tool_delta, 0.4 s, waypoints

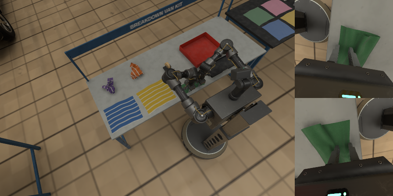R 392 1388 834, 0 100 0, 47 0 -88, 28. L 289 1389 774, 0 100 0, -51 0 86, 28. Base. Camera 1407, -8 89 45, 100 9 0

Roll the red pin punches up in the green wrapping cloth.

R500499506 L500500505 B500500500
